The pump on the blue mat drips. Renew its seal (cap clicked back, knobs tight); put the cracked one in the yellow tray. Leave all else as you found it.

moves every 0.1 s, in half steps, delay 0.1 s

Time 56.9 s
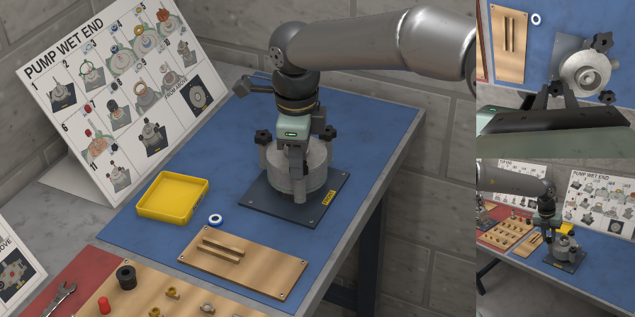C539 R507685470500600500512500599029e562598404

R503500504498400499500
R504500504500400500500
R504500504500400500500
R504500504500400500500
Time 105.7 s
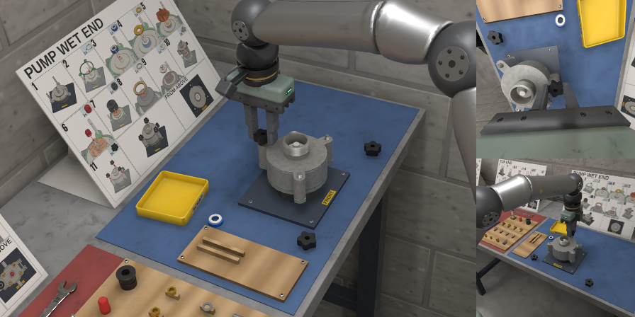C539 R493686495500600500410500544029e560615435

R501498503500396500500
R503498504500404500500
R503498504500440500500
hold
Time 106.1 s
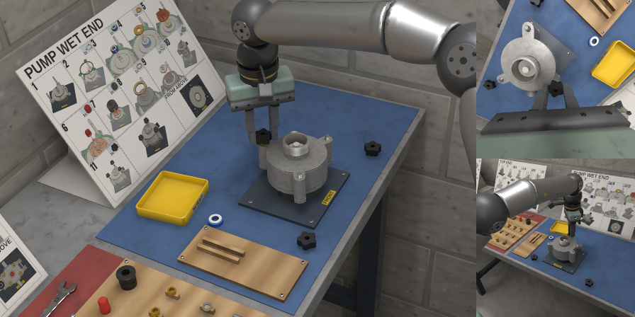C539 R493686495500600500403500474029e563617439

hold
hold
R500500500
hold
hold
hold
R502500501500500500510
R502500501500500500509
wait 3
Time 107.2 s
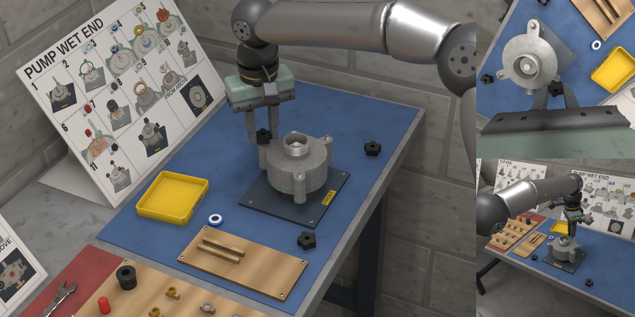C539 R493686495500600500405500470029e564618440

R500500500
R498500499500516500500
R500500500500560500500
R501498503500596500500
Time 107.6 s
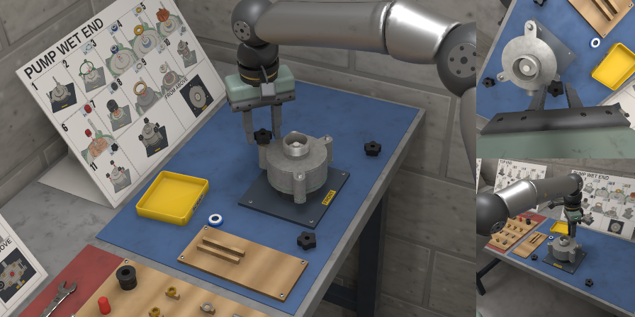C539 R493686495500600500402500482038e564618439

R501498503500606500500
R500498500500608500500
R500500500500608500500
R500500500500608500500
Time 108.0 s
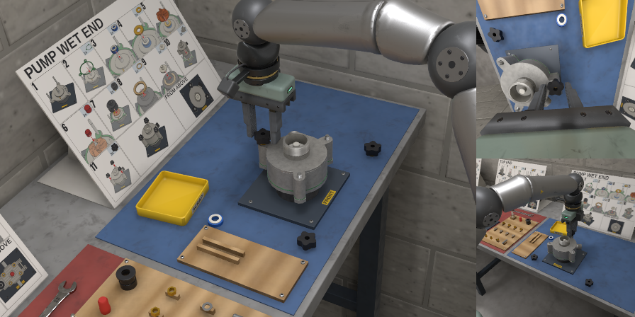C539 R493686495500600500419500559038e560615435

R500500500500608500500
R500500500500608500500
R500500500500608500500e488496489
R500500500498610499500
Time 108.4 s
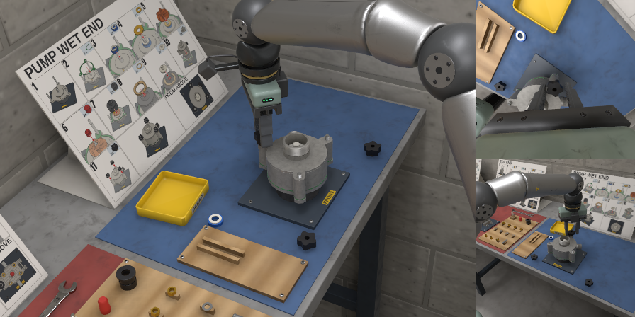C539 R493686495500600500490500599038e556613431

R500500500498610499500
R500500500501608498500
R500500500501608498500
R500500500500608500500
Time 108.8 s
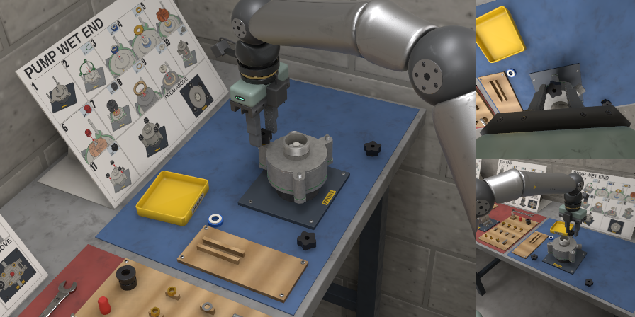C539 R493686495500600500567500574038e552612429

R500500500500608500500
R501500498500608500500
R500500500500608500500
R500500500500608500500
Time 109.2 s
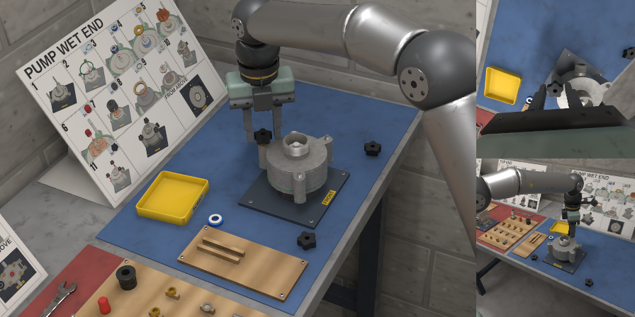C539 R493686495500600500600500500038e548612425

R500500500500608500500e490498493
R500500500500608500500
R501500503500610500500
R498500499500608500500
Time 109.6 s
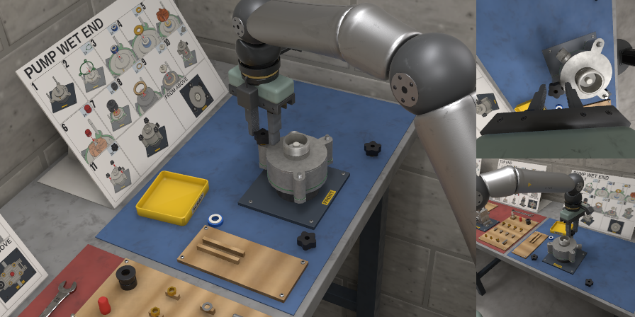C539 R493686495500600500567500425038e545611423

R500500500500608500500
R500500500500592500500
R500500500500548500500
hold
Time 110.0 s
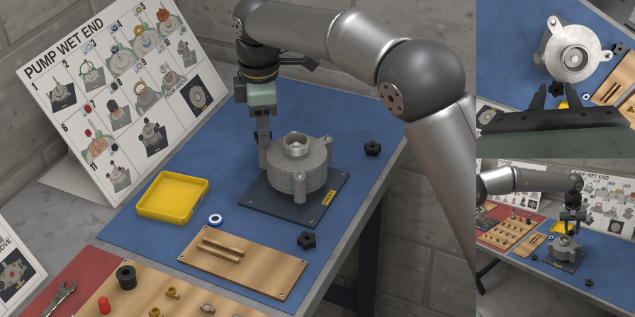C539 R493686495500600500501500400038e542612421

hold
R498500499501500498463
hold
hold
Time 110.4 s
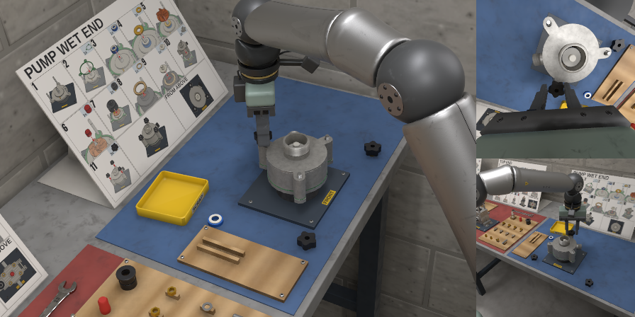C539 R493686495500600500499500400029e541612420

R500500504
R500500504500484500500
R500500504499444502500
R500500504499410502500
